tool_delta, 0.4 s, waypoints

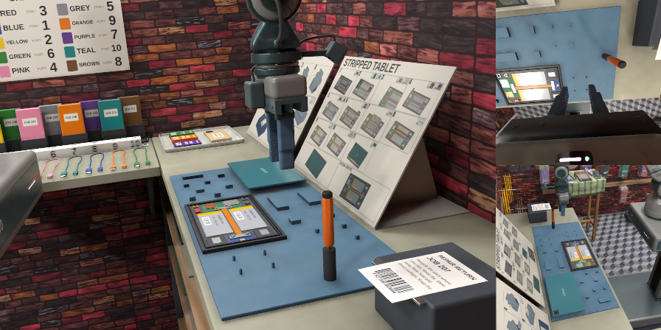R 35 191 693, 0 100 0, 26 0 -97, 36. Base. Camera 359, -2 28 96, 100 8 0

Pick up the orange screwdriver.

R534585504500501500500 B500500500
